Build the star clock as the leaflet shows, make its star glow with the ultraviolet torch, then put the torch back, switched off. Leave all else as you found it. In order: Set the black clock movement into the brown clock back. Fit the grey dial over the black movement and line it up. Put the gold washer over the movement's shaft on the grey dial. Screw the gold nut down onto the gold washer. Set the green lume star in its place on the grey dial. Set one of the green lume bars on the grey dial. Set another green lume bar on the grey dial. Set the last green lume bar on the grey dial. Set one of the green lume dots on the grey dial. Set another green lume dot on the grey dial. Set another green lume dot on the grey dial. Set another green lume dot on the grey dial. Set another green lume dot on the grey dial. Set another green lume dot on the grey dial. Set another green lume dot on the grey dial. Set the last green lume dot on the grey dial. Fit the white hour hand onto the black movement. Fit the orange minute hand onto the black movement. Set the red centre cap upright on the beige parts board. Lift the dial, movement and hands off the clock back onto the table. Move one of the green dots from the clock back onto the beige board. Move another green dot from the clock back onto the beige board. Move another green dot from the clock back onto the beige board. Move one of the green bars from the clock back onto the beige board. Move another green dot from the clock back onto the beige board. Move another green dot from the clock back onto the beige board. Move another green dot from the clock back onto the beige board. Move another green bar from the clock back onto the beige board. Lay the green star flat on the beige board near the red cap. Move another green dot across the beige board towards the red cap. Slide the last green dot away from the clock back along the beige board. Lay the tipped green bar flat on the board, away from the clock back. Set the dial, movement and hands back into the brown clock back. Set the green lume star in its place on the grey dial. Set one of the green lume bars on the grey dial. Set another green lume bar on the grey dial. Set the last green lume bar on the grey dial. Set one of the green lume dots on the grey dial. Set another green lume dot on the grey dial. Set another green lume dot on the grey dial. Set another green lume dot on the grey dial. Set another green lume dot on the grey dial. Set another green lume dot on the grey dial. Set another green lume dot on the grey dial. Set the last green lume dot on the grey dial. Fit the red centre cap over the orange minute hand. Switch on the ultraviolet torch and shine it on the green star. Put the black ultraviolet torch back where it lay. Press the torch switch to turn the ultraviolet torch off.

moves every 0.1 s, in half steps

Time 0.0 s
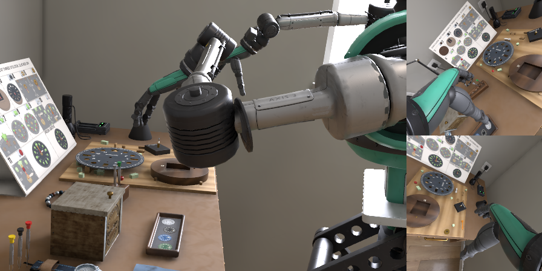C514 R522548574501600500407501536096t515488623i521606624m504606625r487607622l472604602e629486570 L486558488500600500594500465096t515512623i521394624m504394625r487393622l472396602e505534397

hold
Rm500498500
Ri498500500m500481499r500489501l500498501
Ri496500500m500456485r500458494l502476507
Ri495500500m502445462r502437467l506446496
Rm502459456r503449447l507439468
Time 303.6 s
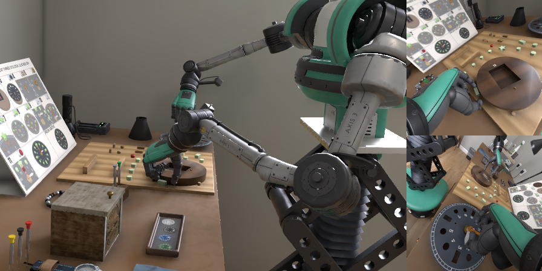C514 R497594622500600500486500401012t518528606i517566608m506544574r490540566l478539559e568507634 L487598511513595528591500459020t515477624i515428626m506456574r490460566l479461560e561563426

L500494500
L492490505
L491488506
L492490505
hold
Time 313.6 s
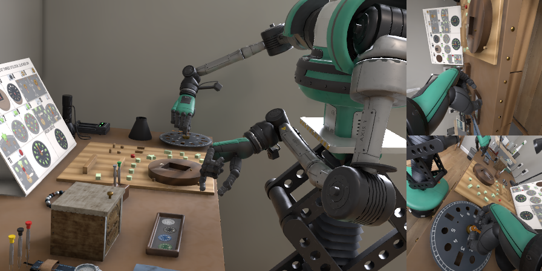C514 R497598621500600500487500401009t518530606i518564608m506544574r490540566l478539559e567510633 L516593489469571436590499456018t515476624i515431626m507457574r490460566l479461560e576567428

Ri501495500
Rt500502500i500495500
R500500500i500495500
Rt500502500i500495500
Rt500503500i500499500
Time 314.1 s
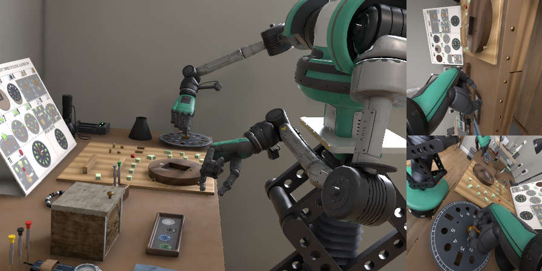C514 R497598621500600500487500401002t518533607i518558609m507544574r490540566l478539559e567510633 L516593489469571436590499456018t515476624i515431626m507457574r490460566l479461560e576567428

Rt500502498i501497498
Rt500503498i501496497m500500498r500500499l501500499
Ri501494497r500500498l501501498
Rm500500497r500500497
Rt500504498i501494497m500500497r500500497l500500498
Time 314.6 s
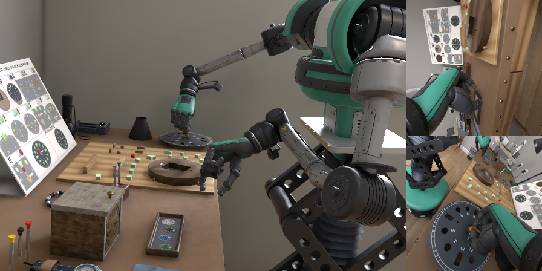C514 R497598621500600500487500401002t518534606i518558608m507544572r490540564l479540557e567509633 L516594489469571436590499456018t515476624i515431626m507457574r490460566l479461560e576567428

Rt500505498i501493497m500500497r500500497l500500498
R502498501t501506497m500500497r500500497l500500498
R502496501i502492496m500500497r500500497l501501498
R500494500t501508496i502491495m500500497r500500497l501501498
R498490499m500500497l500501498
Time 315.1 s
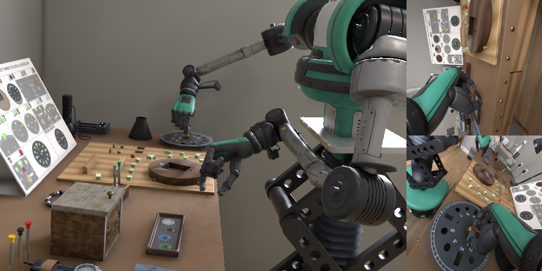C514 R497598621500600500487500401002t518533607i519557609m507544567r490540559l479540554e567509633 L516594489469571436590499456018t515476624i515431626m507457574r490460566l479461560e576567428

R498488499t500509495i501490494m500500497r500501498l500500498
R500492500t501510495i502489494l500501498
Rt501511494m500501499
R500496500i502488493r499502499
Rt501512493i500488492
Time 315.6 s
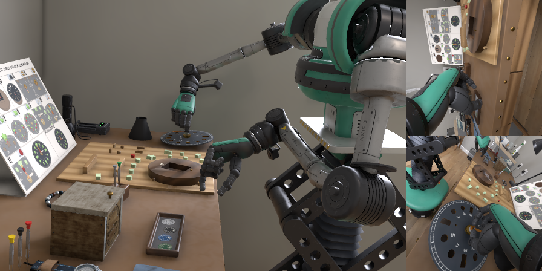C514 R497596622500600500487500401002t516534607i519557609m507545564r490542557l479542552e567509633 L516593489469571436590499456018t515476624i515431626m507457574r490460566l479461560e576567428

Rt503513493m500500501r500501500l500500501
Ri503487491
R501496498t502514492i503486491
Rt501515491
R501498498
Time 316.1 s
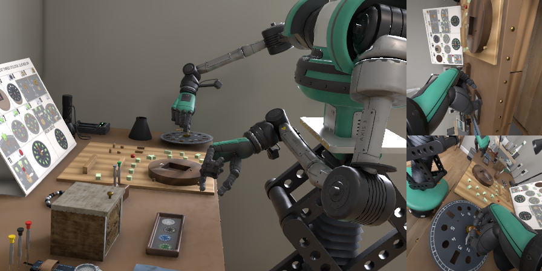C514 R497596621500600500486500401002t519533607i518557609m507545565r490542558l478542553e568509633 L516594489469571436590499456018t515476624i515431626m507457574r490460566l479461560e576567428

R501498498t501516491i504485490m500500499l500500499
hold
Rt501517490i504484489r499500499
Rt501518489i504483488m500500499
R499496497
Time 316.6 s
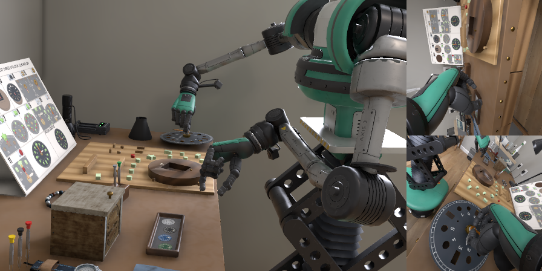C514 R497596621500600500486500401002t518533607i518557609m507545564r490542557l478542552e568509633 L516594489469571436590499456018t515476624i515431626m507457574r490460566l479461560e576567428

R500492493
R499488483502502501500
R501482472502504501500
R501478461502504501500m500500499r500501499l500500499
R498474450501506503500
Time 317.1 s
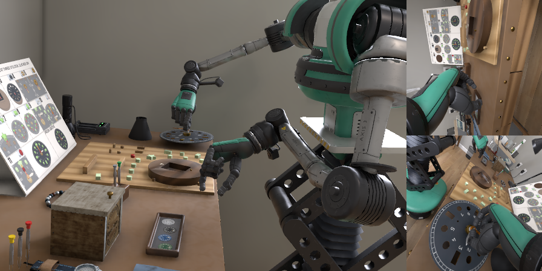C514 R497593615499600501484501401002t518533607i518557609m507545563r489543556l478542551e570506634 L516594489469571436590499456018t515476624i515431626m507457574r490460566l479461560e576567428

R497474437501506503500
R497476428502506501500
R497480418502506501500
R498484412501508503500
R498488407501508503500
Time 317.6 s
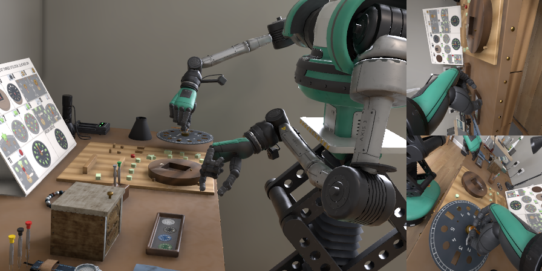C514 R496588594498600503478502403002t518533607i518557609m507545563r490543556l478542551e572504635 L516594489469571436590499456018t515476624i515431626m507457574r490460566l479461560e576567428

R497492406501506503500
R496494408499506502500
R496496408499506502500
R496498408502506501500e469516493
R497498406502506501500
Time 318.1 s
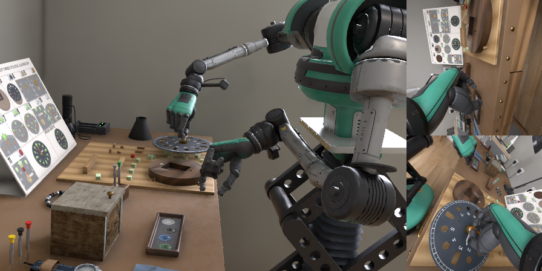C514 R495588570497600504472503404002t518533607i518557609m507545563r490543556l478542551e567508633 L516594489469571436590499456018t515476624i515431626m507457574r490460566l479461560e576567428

R496496408501504503500
R498500407
R496498411
R497498414
R498498423
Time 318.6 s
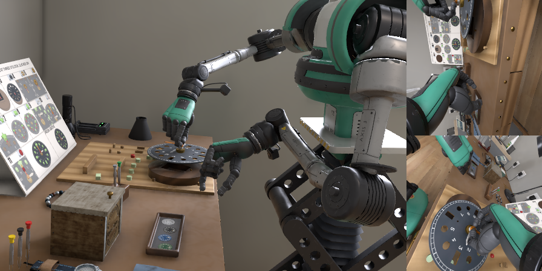C514 R494589547496600504471503404002t518533607i518557609m507545563r490543556l478542551e556515629 L516593489469571436590499456018t515476624i515431626m507457574r490460566l479461560e576567428

R500500432
R500498443
R500498455
R498498468
R499500478
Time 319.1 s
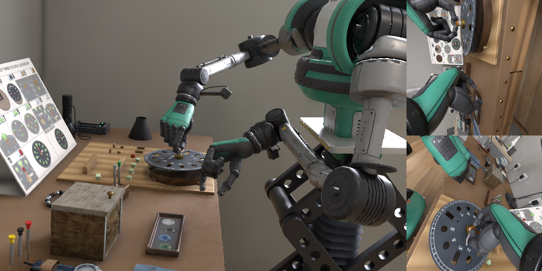C514 R493589535496600504471503404002t518533607i518557609m507545563r490543556l478542551e548521623 L516594489469571436590499456018t515476624i515431626m507457574r490460566l479461560e576567428

R500498488
hold
hold
hold
R500500500501504503500
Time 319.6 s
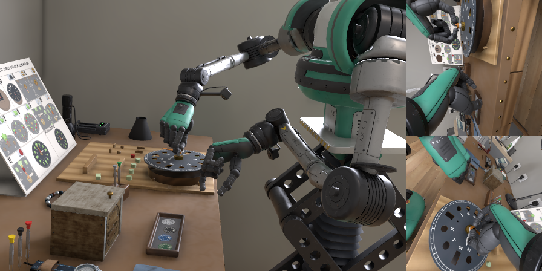C514 R493589534495600504471503404002t518533607i518557609m507545563r490543556l478542551e547522622 L516594489469571436590499456018t515476624i515431626m507457574r490460566l479461560e576567428

R501502498501506506500
R503502499
hold
hold
hold
